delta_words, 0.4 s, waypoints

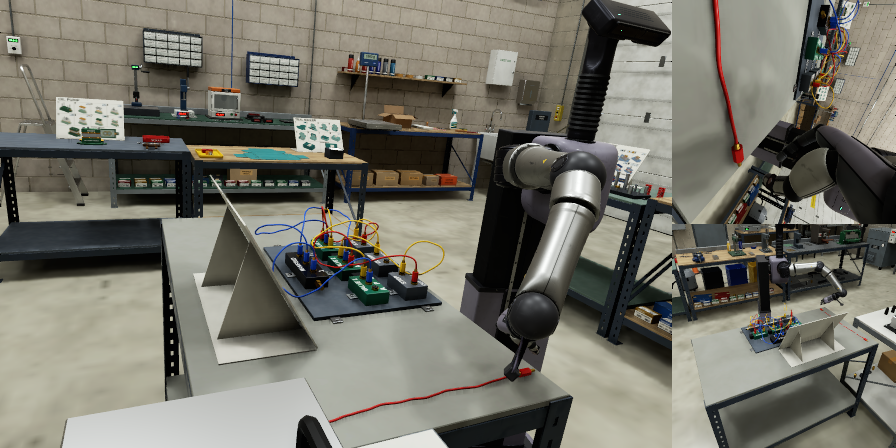R 394 434 766, 68 67 30, -41 0 91, 12, tips 13 22 104, 13 57 106, 6 37 62, -9 34 55. Base. Camera 503, 2 29 96, 100 -8 0

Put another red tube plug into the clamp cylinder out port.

R right 1 down 58 away 1 open 1t500499500i500500500m500500500r500500500 B500500500
